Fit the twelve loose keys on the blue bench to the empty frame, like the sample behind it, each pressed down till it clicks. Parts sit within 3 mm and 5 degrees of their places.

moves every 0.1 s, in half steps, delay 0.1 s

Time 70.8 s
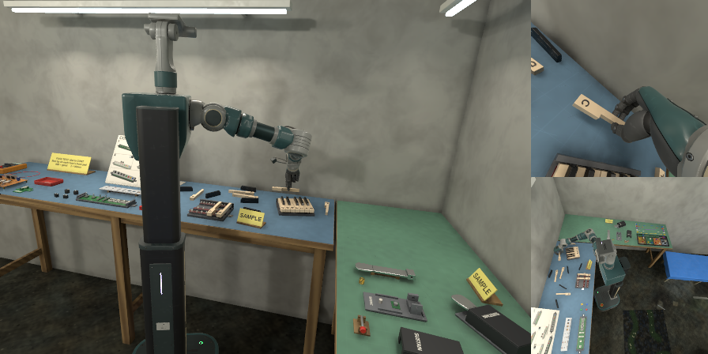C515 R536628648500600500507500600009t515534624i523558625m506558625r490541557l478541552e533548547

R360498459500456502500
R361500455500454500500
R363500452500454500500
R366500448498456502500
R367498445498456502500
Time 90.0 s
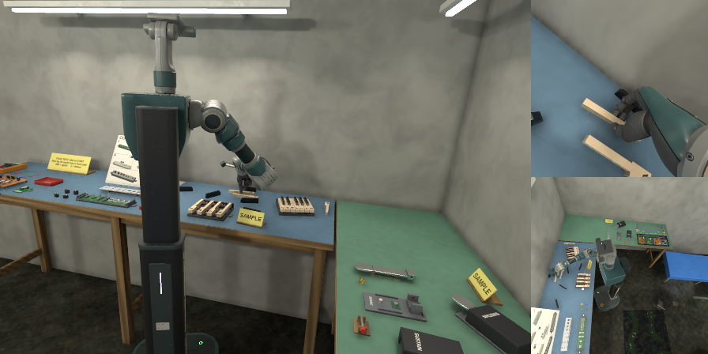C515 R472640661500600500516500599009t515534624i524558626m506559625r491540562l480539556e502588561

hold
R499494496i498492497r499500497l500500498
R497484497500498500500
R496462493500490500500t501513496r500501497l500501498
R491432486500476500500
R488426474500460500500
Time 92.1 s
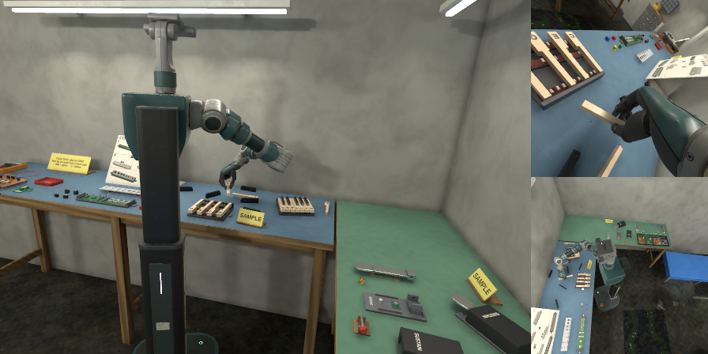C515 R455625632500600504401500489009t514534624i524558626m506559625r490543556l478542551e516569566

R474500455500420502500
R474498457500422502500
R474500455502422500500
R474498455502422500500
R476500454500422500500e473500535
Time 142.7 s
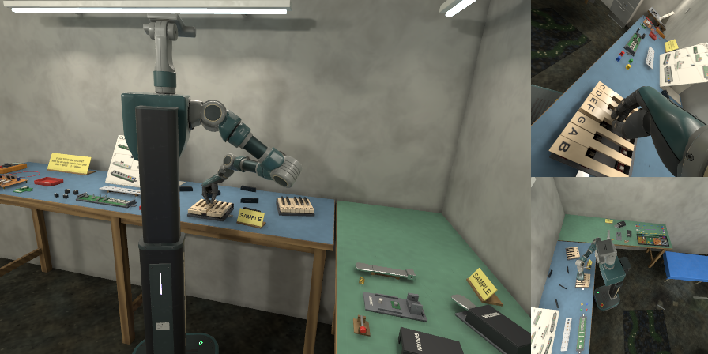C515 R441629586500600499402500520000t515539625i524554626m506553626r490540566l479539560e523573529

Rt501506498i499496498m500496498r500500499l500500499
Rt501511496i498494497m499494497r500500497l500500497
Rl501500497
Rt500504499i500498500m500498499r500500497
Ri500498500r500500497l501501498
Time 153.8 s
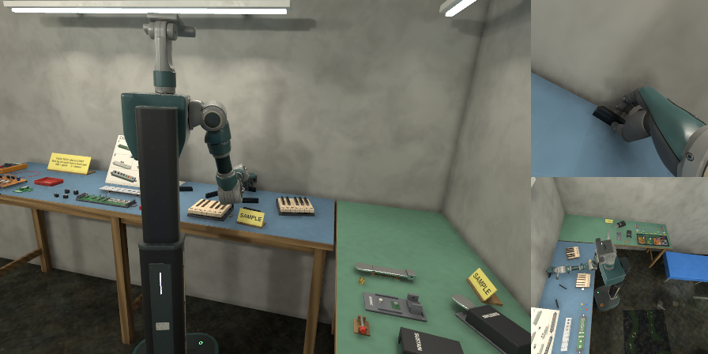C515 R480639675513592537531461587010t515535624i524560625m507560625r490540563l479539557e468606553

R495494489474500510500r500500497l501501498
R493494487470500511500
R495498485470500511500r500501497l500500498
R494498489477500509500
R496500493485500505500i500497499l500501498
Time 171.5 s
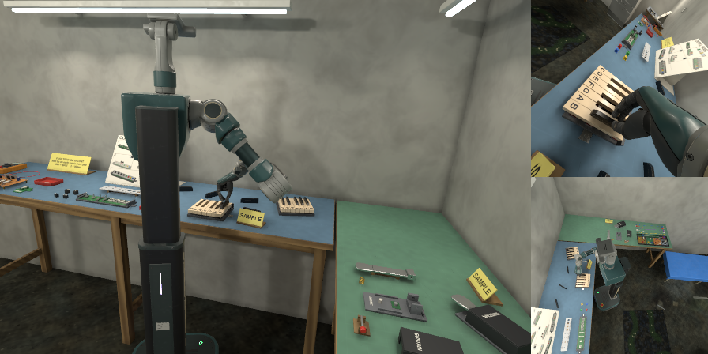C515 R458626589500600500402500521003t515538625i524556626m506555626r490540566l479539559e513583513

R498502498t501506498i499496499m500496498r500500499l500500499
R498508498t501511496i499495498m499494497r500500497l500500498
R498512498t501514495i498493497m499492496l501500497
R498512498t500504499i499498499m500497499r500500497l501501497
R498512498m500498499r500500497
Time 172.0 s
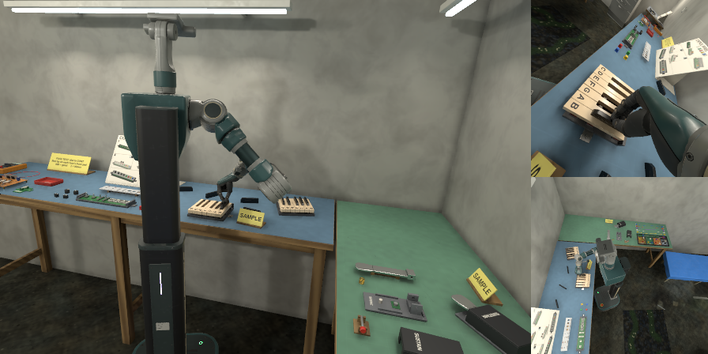C515 R458627589500600500402500521000t515543624i524551625m506550625r490540564l479539558e512583513

R498516498i500499500r500500497l500501498
R498518498r500501498
R498520498t501509497i500497499m500497499
R500518500t502513495i499496498m499495498r500501498l500501498
Rr500501497
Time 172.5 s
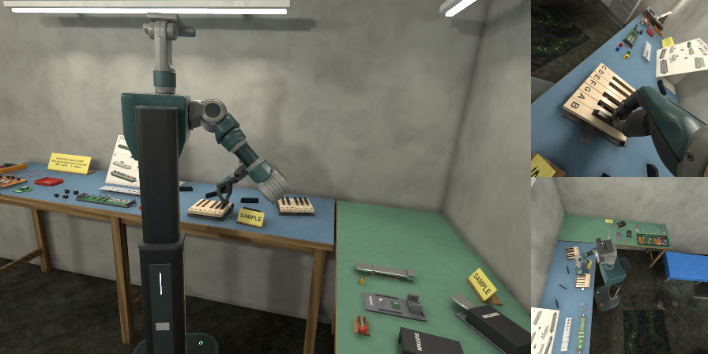C515 R457629589500600500402500521000t515541625i523549625m506549624r490540561l479540555e512583512

Rl500501498
Rt502513495m500496498r500501498l500501498
Rr499501498
hold
R500510500r499501499
R500502498r500501499
R500492498
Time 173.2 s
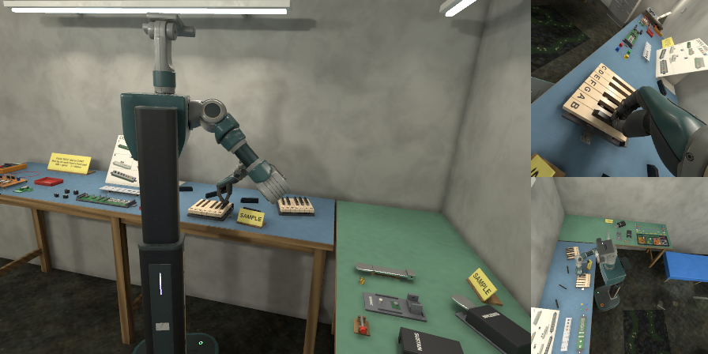C515 R457629589500600500402499521000t515542624i523549624m506549624r490542557l478542551e512583513

R500482500
R506476507500506500500t501506498i499500500m500500499r500499502l501499501
R514480517500516500500t500494500i500508501m500509501r500497504l501498505
R532488534500532500500t500487501i501512501m500514501r500498508l500499505e487508488
R550496550500548500500t500486501i501512501m500513501r500499507l500499504
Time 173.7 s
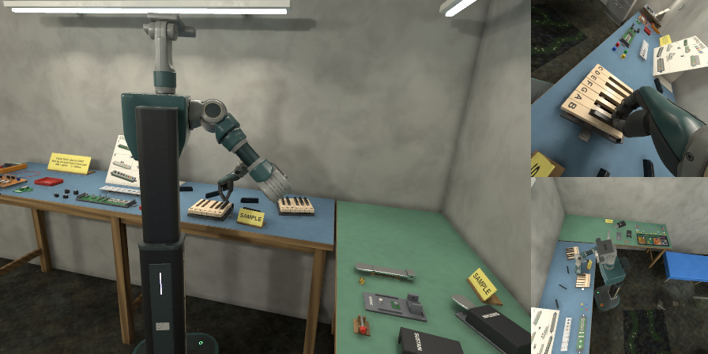C515 R459626590500600500403500525000t515543624i523553625m506552625r490541558l479541553e513582513

R565498563502562500500i500508500
R573500572502570500500r500500502l500500502
R576500575500572500500r500500502l500500502
R574500578500572500500r500500501
R572498574502570500500e469534527
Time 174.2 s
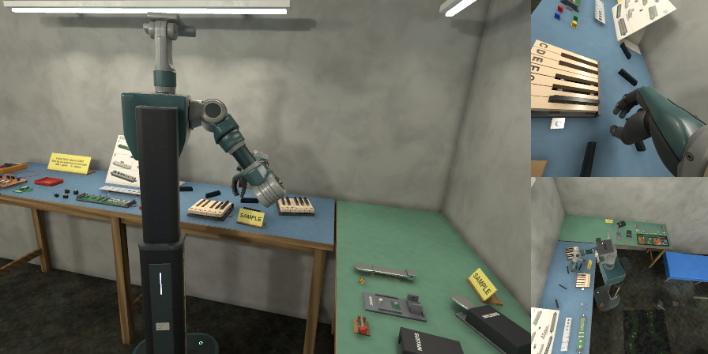C515 R476625606499600500429500570020t515529625i523564625m506565626r490540565l478540558e507587512

R568498569502566498500e468534534
R560498560502558498500l501499501
R550498552502550498500
R540500540500540500500
R529502530500530500500
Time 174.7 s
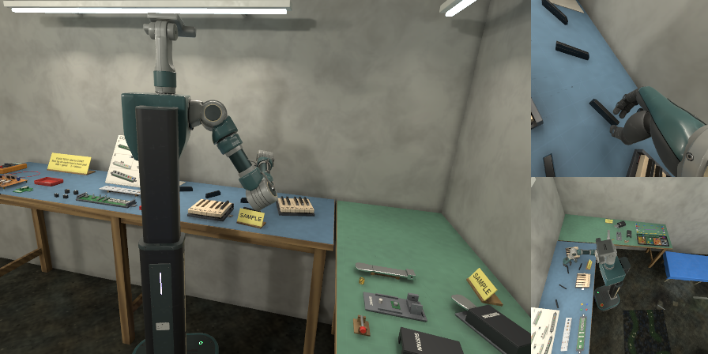C515 R492625623499600500475499597021t515529625i523564625m506565626r490540566l479539559e501594520

R519516520502520498500
R511530512502512498500
R503530503500506498500
R500518502
R498508498
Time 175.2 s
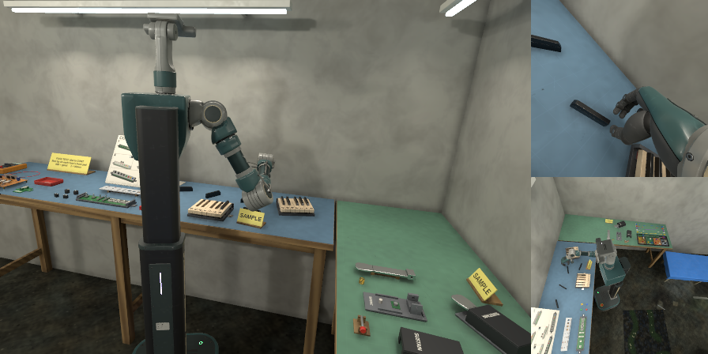C515 R497629628500600500492500600021t515529625i523564625m506565626r490540566l479539559e497597524

hold
hold
hold
hold
R481502498500502500500
R463506498
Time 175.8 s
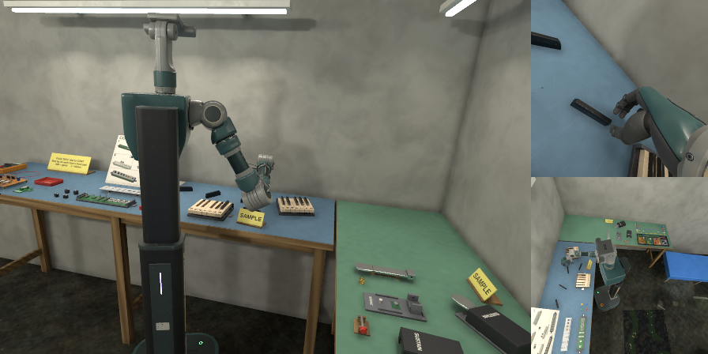C515 R497631628500600500492500600021t515529625i523564625m506565626r490540566l479539559e497597524

R446510498
R446514498
R458518497
R475520497t500504500i500497500m500497500
R489518496t500506500i500495500m500494500
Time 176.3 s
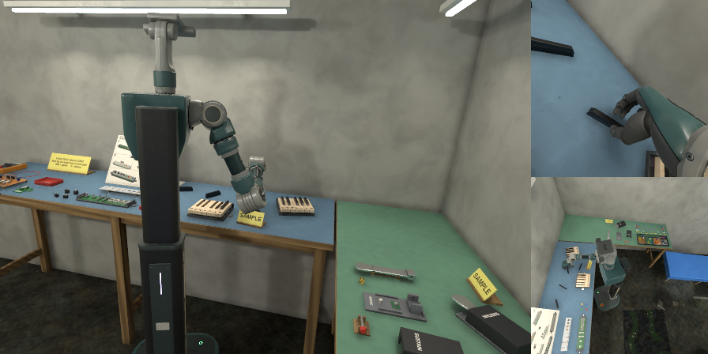C515 R487634628500600500493500600021t515529625i523564625m506565626r490540566l479539559e491600523

R495516497500502502500i500495500
Rt500505500i500495500m500494500
R500504498t500505500i500495500m500494500
Rt500501500i500495500m500499500
Rt500504498i500498499m500498498
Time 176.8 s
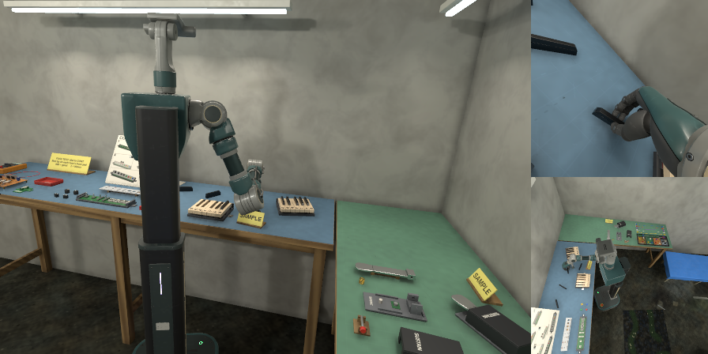C515 R486637628499600500494500600008t515535625i524558626m506558626r490540566l479539559e489601523

Rt501509496i499497498m500496497r500500498l500500499
Rt501514495i499495497m500494497r500500497l500500497
Rt501514496i499494498l501500497
Rr500500497
Rr500500497l501501497
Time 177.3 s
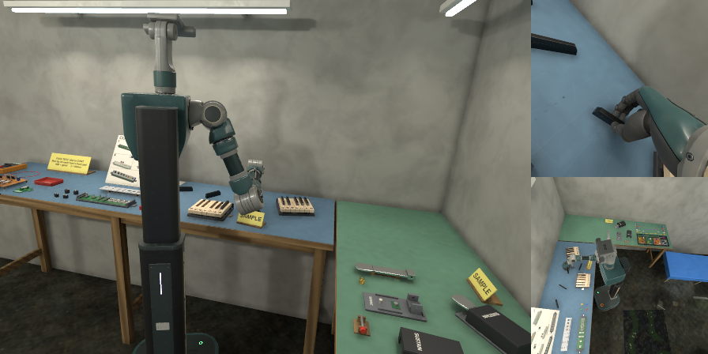C515 R486638627499600500494500600006t515536624i524558625m506557625r490540563l479539557e489601523

hold
Rr500500497
R498494498r500501497l500500498
R498484498
R493464495500496498500
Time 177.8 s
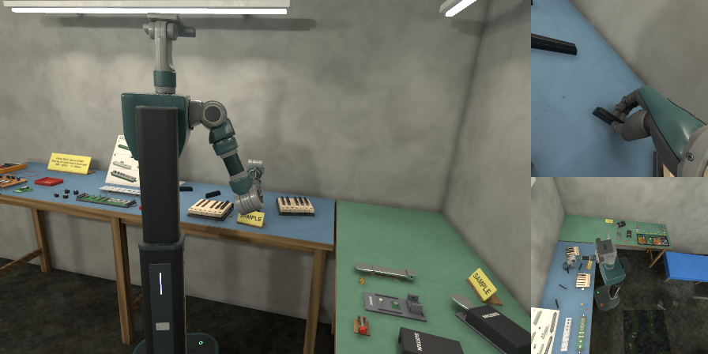C515 R486637627499600500494500600006t516536624i524558625m506557625r490540559l479540554e489601523

R487438488498488498500r500501498l500501498
R476426475496474499500e538480504
R462432457494458499500
R446456442489442498500r499501499l500501499
R436478432487432495500
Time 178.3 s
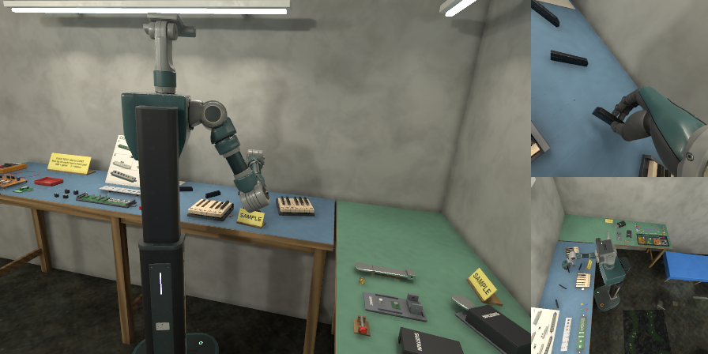C515 R481624623500600498478502597006t516536624i524558626m506558625r490541557l479541551e496598523

R429494428486426493500
R426502426486424493500
R429502428488426492500e533474509
R432502431490430492500e526480515
R437502436492436492500e521484520
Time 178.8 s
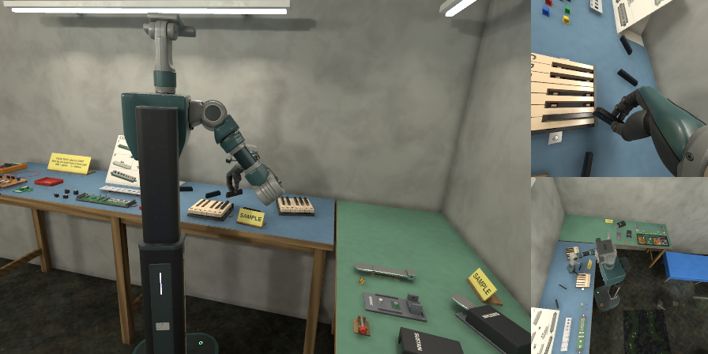C515 R467621607509599490430514570006t516536624i524558626m506558625r490542556l478542551e508589523

R446502442494444491500e517488523
R455500453494454493500
R463500463497464495500
R474506473497474497500
R484518481500482498500
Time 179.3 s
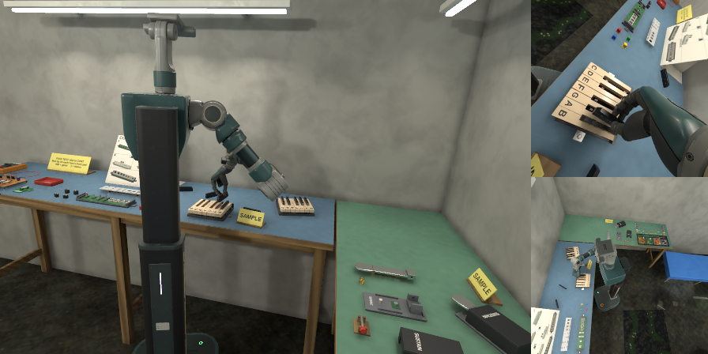C515 R454621593521597492407523528006t516536624i524558626m506558625r490542556l478542551e511587529

R490524490500490498500
R495524495
R495516497
hold
hold
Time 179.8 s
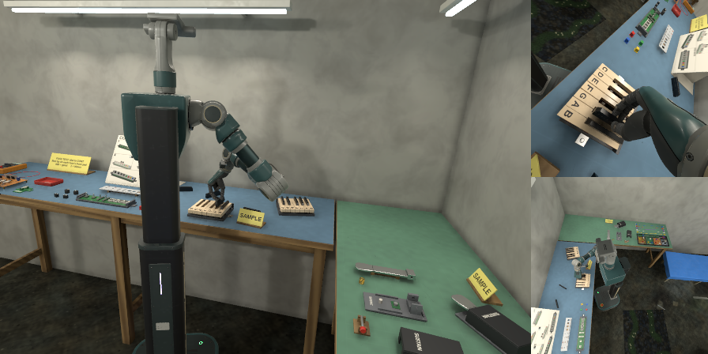C515 R451626590524597494405525517006t516536624i524558626m506558625r490542556l478542551e511587529

hold
hold
Ri498493497r500501499
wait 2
R498500500
R496504501498502502500
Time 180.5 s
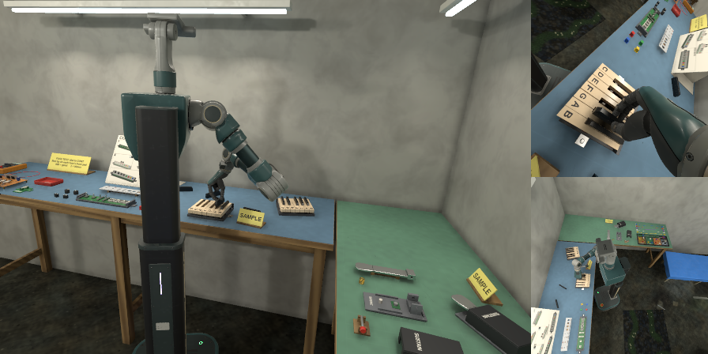C515 R451626590524597494405525517006t515536624i523558625m506557625r490543556l478542550e511587529

R494506501
R492508502
R492506500
R496506499501500504500
R501506496503500514500
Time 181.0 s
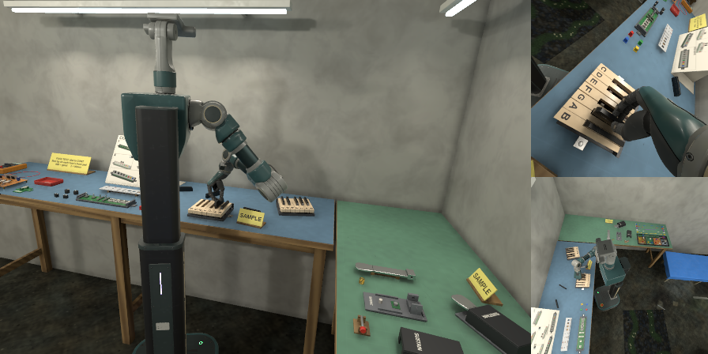C515 R450628591523597493404524518006t515536624i523558625m506557625r490543556l478542550e510588529

R507506494506500525500
R511506494507500531500
R511506495506500529500
R508506498505502521500
R502506500503502512500
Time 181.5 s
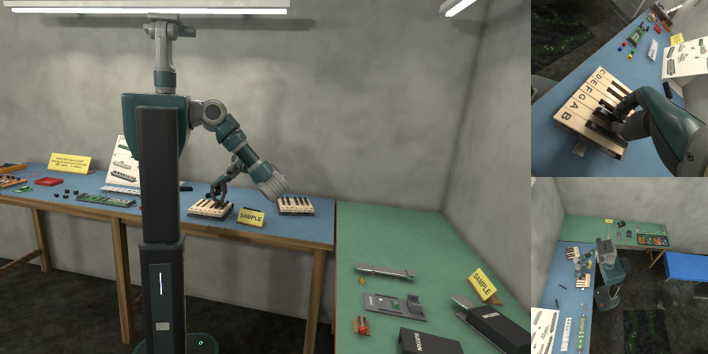C515 R451630590503600497402504518006t515536624i523558625m506557625r490543556l478542550e512585520

R500506498
R498504498e494504493
hold
R498502498500498500500
hold
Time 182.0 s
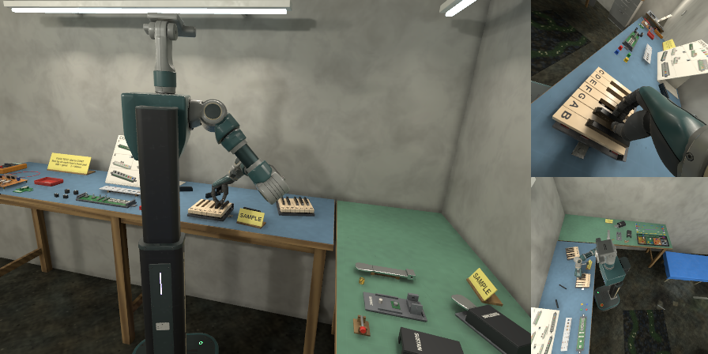C515 R451631590498600498402498519006t515536624i523558625m506557625r490543556l478542550e511585517

hold
R498500498
Rt501509497i500495499m500495498
Rt500503499i500498499m500498499
Rt500499500i500501500m500501500
Rt500499500m500502500
Rt500499500i500502500m500502500
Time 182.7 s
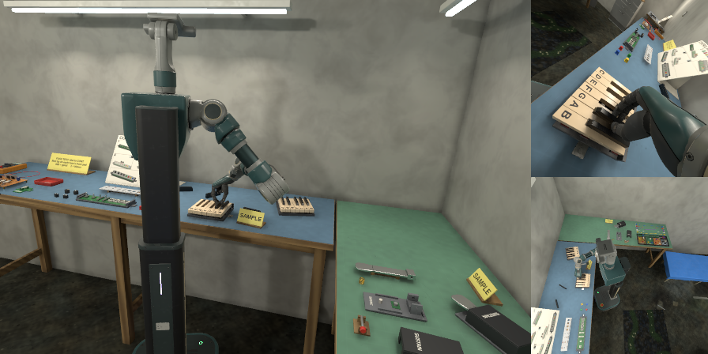C515 R451631590498600498402498518007t515535624i524558625m507558625r490543556l478542550e511585517

Rt500499500i500502500m500502500
Rt500499500
hold
R498498498t500499500i500499500r500499501l500499501
R500496498
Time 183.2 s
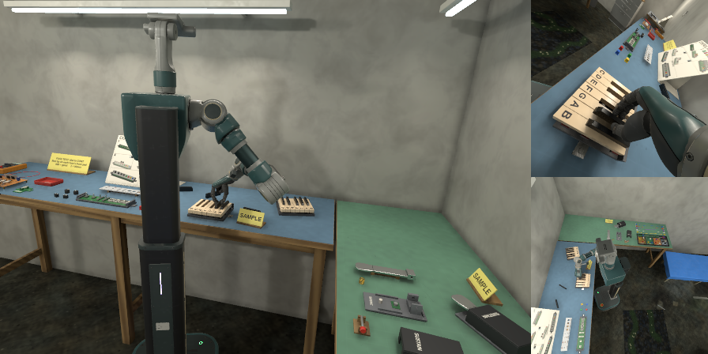C515 R451631590498600498402498518012t515534624i523561625m507561625r490543556l478542550e511585517

R500492498
R498484498r500500501
R498478498502502500500r500499502l501500502
R498480498502502498500i500501500r500500504l501499503
R498488498501504496500r500499503
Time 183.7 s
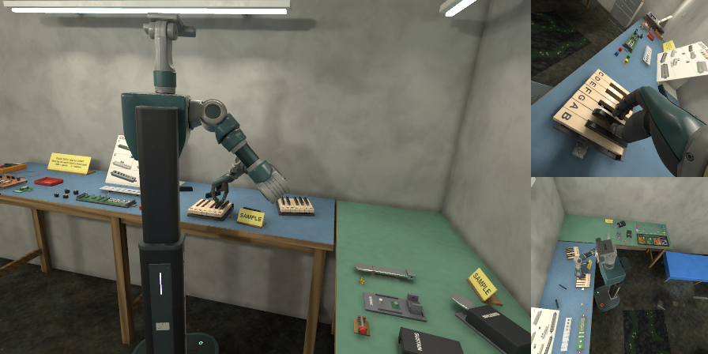C515 R451629590498600498402498518012t515533624i523560625m507561625r490542557l478541551e512585517

R498494498r500499506l500499505
hold
Rr500500504l500500504
Rt500503500i500498500m500497500r500500503l501500503
Rt500505500i500496500m500495500
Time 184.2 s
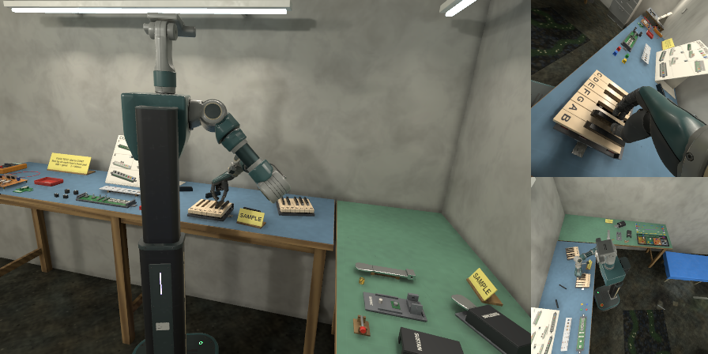C515 R451626590500600499402500520013t515533624i523561625m507561625r490540564l478539558e512584517

Rt500505500i500496500m500495500
R498498500t500505500i500496500m500494500
Rt500505500i500495500m500494500
Rt500505500
R498502498i500495500
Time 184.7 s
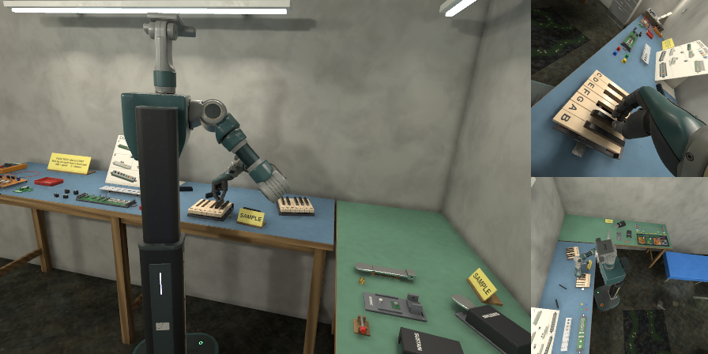C515 R452626590500600499402500520001t515539625i523556625m507554626r490540566l479539560e512584517

R498506498t501505498i500498499m499497498r500500499l500500499
R498510498t501510496i499496498m499495497r500500497l500500497
R498512498t501509497
R498514498t500505499i500499500m500497499r500500497l501500497
R498514498t500504499i500499500r500500497l500500498
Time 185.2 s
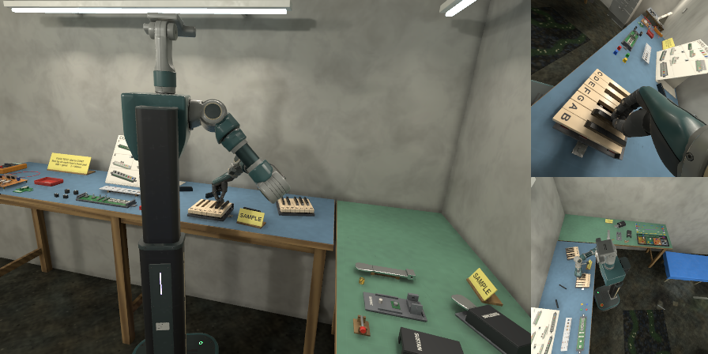C515 R452627590500600499402500520000t515543624i524552625m506551625r490540565l479539558e512585517

R500516498l500501498
R500518498t501507498r500501498
R500518500t501512496i499496499m500495498l500501499
R500518500i499496498r500501498l500501498
Rt501514495i499495498m499495499r500501497
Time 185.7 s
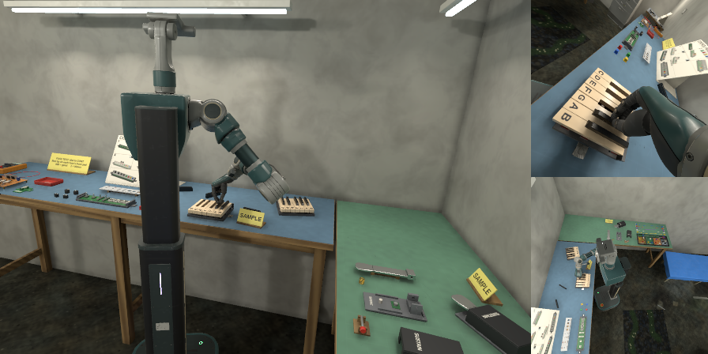C515 R451629590499600500402499520000t515542625i524551625m506549624r490541561l478540555e511585516

Rl500501498
Rr500501497l500501498
hold
R502512500
R502506500
R502496500
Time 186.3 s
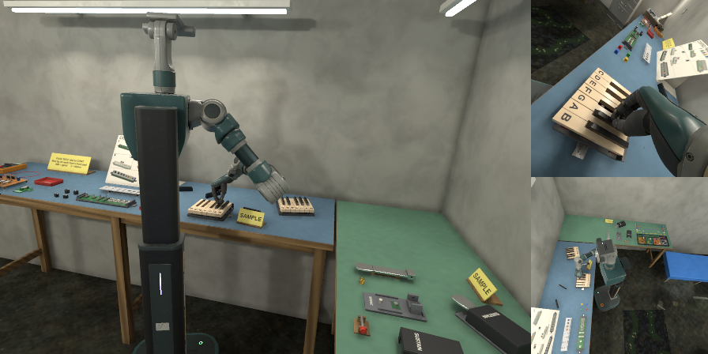C515 R451629590499600500402499520000t515542625i524551625m505548624r490542557l478542552e511585516

R500486500i498496498m500495498r499501499l500500499
R497480507t501510496i499497499m500497498r499501500l500499500
R496478517500504500500t500500498i500504500m501504499r500499504l500499501
R492484539500510500500t500489500i501511500m501513500r500498508l501499504e490516531
R488490568500516500500t500485500i500511500m501514500r500498505l501498505e478528550
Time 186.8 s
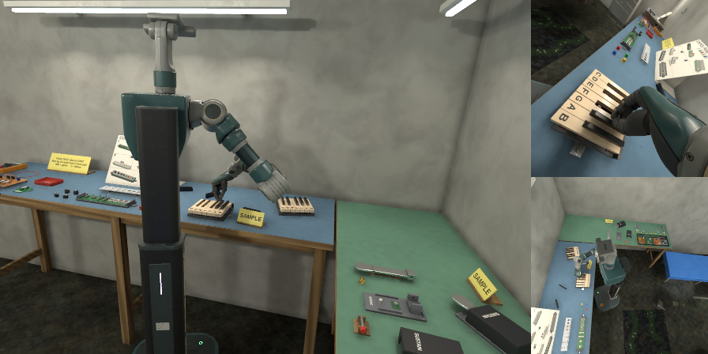C515 R451626591500600499402500521000t515544624i524552625m506550625r490542557l478541552e512585518

R484496594500522500500i500510501m500511501
R484500612500528498500r500500502l500500502
R482500621502530500500l500500502
R482498623502532500500r500500502e452528588
R481498619502530500500r500500502l500500502e447524585
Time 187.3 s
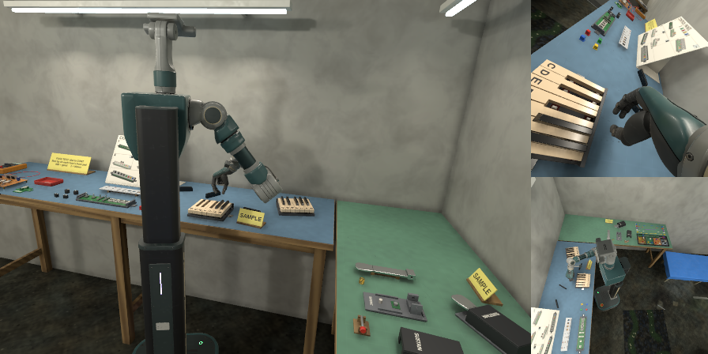C515 R448625615500600499408500540020t515529624i524565626m506564625r490541564l478540557e505592537

R484498612502528500500e448516581
R485498601502526500500
R487498589502524500500
R489498572502520500500l501499501
R492500555502514500500
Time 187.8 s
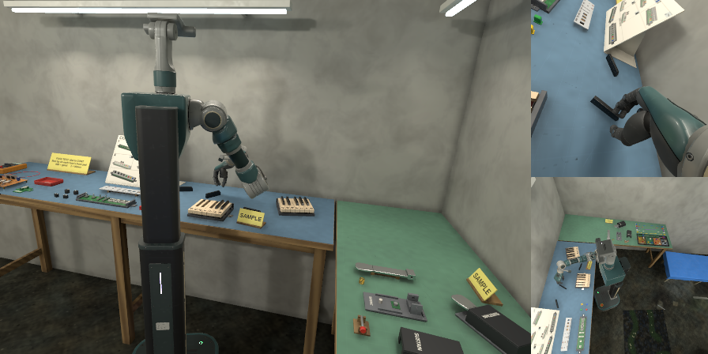C515 R444625643500600499420500561021t515529624i524565626m506564625r490541566l478540559e492595557

R494510538502510500500
R495526522502506500500
R496532511502504500500
R498526502
R498514500
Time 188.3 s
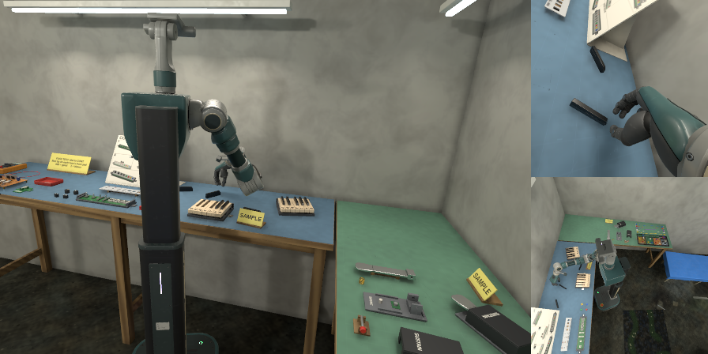C515 R443629653500600499426500567021t515529624i524565626m506564625r490541566l479539560e487596563

hold
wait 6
R499498496
hold
hold
hold
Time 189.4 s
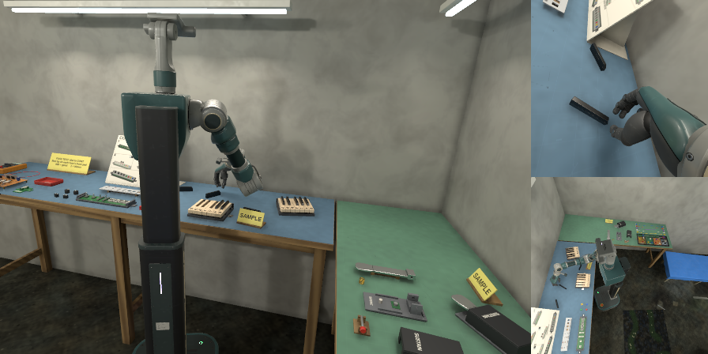C515 R443631653500600500426500567021t515529624i524565626m506564625r490541566l479539560e487596562

R484502483
R471506470
R460510458
R460514460
R468518468
R479520480t500501501i500496500m500497500
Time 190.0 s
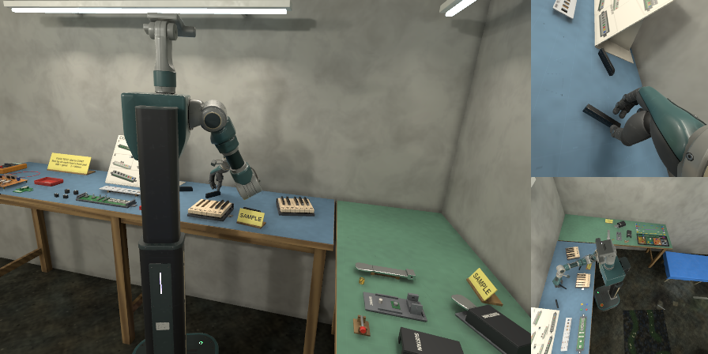C515 R437633646500600500426500567021t515529624i524565626m506564625r490541566l479539560e485599557

R490518492t500503501i500494500m500495500
R497516495t500504500i500493499m500495500
R500508498t500506500i500493500m500495500
Rt500505500i500494500m500495500
R498500498t500505500i500496500m500495500
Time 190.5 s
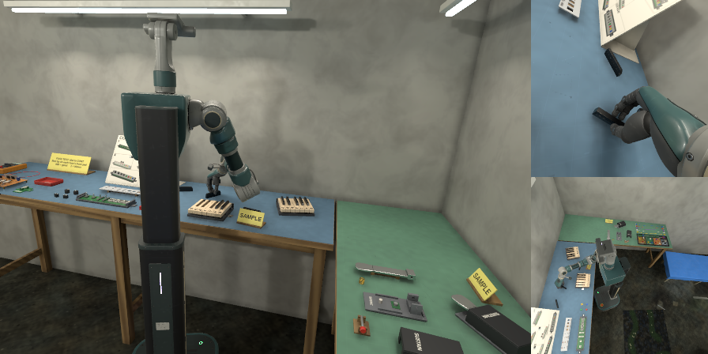C515 R434637644500600500426500567011t515532624i524558626m506559625r490541566l479539560e484600555

Rt499499500i499500499m500494500
Rt500506498i499495498m500498499
Rt501512496i498493498m500497497r500500498l500500498
Rt501517495i498492498m500496497r500500497l501500497
Rt501515495
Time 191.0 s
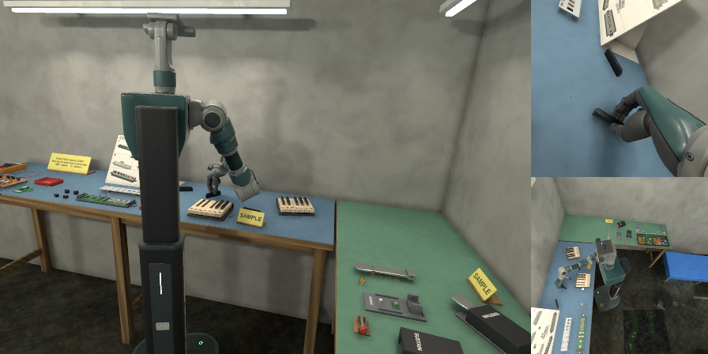C515 R434637644500600500426500567008t515533625i524555626m506556626r490541566l479539560e484600555

Rm499494497r500500497l501501497
Rt501513496i499491497r500500497
Rl500500498
R500494498r500500497l500500498
R500484498
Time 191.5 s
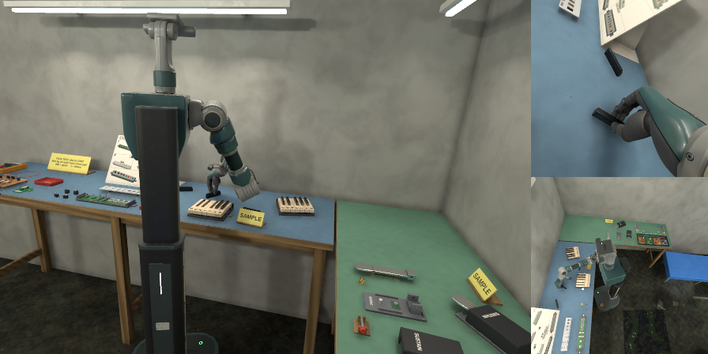C515 R434637644500600500426500567006t515535624i525556626m506556625r490540561l479540555e484600555

R497462495500494498500r500501497l500501498
R496436491500484498500e513488522
R496432482500468498500e519480531
R497446476497450497500t502514496r500501498l500501498e525474538
R495470468497436495500
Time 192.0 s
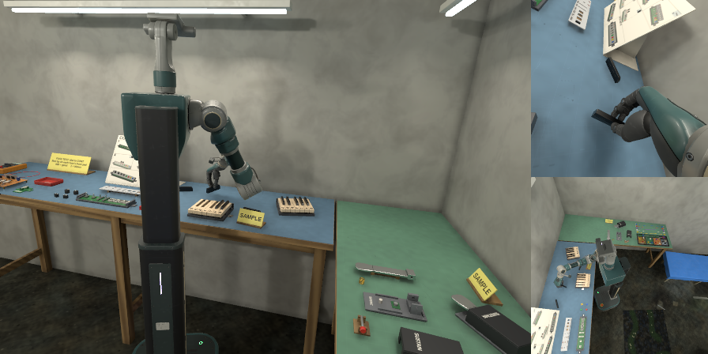C515 R434627642501600500419501559006t515535624i525555626m506556625r490541558l479540552e487598558

R494486464497428495500
R492496463497424495500r499501499l500501500
R494498462499422494500
R494500462499422494500
R493500461501424494500
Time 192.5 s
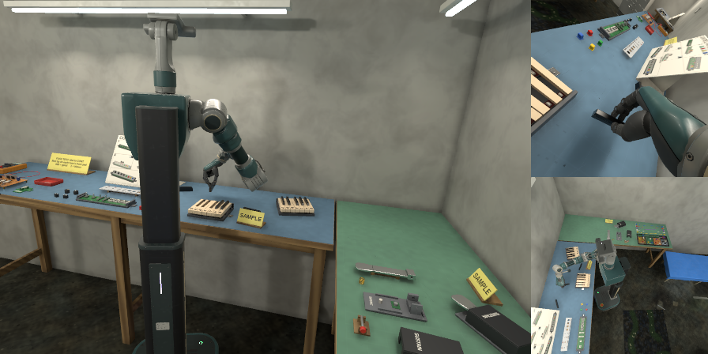C515 R433623634506600500400506501006t515535625i525555626m506556625r490542556l478542551e492591568

R493500461501424494500
R493498461503424493500
R494498462503424493500e506470538
R493498461503424495500e520454543
R498500462503424495500e524444546
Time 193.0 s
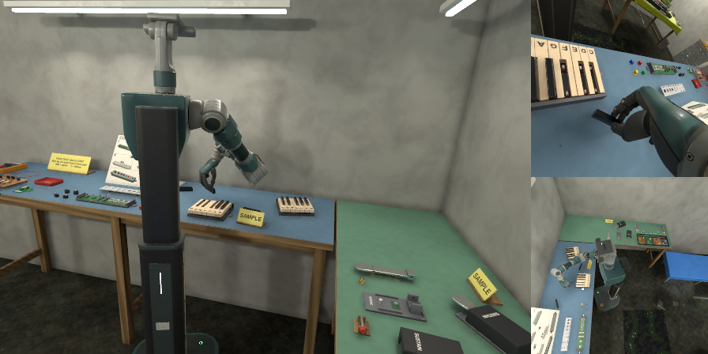C515 R432623625509599508422512439006t515535625i525555626m506556625r489542556l478542551e492586576

R497500460505424497500t503514495r500501500e517448541
R495500460505424497500e513450540
R495498460505424497500e508454537
R498498462505424497500e506454536
R498500462504424499500e503456532
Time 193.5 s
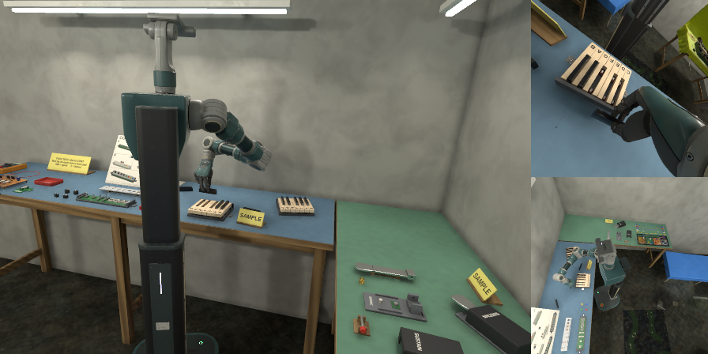C515 R431623616504598518477518404006t515535624i525555626m506556625r490543556l478542551e496573586

R498500462504424501500e502460528
R496500462504424501500e499464525
R498498462504424501500e499468523
R498498464505424503500e500466520
R498500464505424503500e500466520
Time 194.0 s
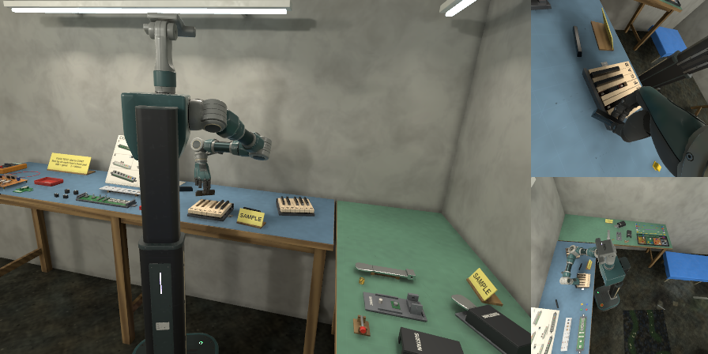C515 R430623608492597521535522409006t515535624i525555626m506556625r490543556l478542551e496563593

R496500464505426503500e500470516
R497500466503430503500e498468517
R496500470501436504500e499470515
R497500476501446504500e501474512
R497500478501456504500e499472513
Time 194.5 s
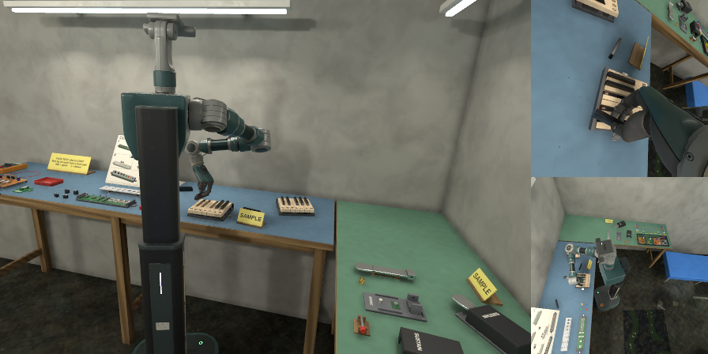C515 R429623598476596513584528454006t515535624i525555626m506556625r490543556l478542551e496555598

R499500484500468502500e498476511
R497504488500476500500e497488507
R496510493500486500500
R499516494500492500500
R499514496
